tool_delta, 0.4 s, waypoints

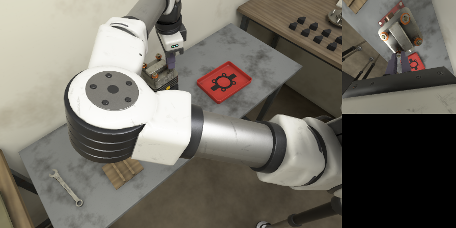R -22 481 500, 0 100 1, -29 -1 96, 12. Base. Camera 1458, -4 84 55, 100 4 0

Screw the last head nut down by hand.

R501501500500500604488 B500500500
